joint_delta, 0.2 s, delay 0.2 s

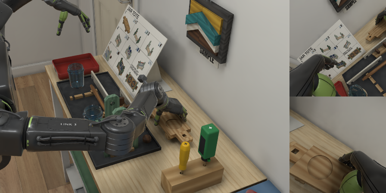R joints 82 15 -94 69 -121 51 -120, 630 8 39, -2 16 -99, 99 15 0, 84, tips 16 -2 125, 21 98 126, 4 96 125, -12 96 122, -27 98 106. L joints 5 89 35 127 91 -93 36, 349 367 291, 0 0 -100, -100 0 0, 96, tips 15 12 123, 21 -106 124, 4 -106 125, -13 -107 122, -28 -104 102. Torso joints 380. Base. Camera 167 -993 916, 28 77 -57, 94 -33 2

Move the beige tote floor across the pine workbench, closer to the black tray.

R491497497492496489499485t500522501i500491502m500494500r500497500l500500500 L500499500500500499499500 B500500500
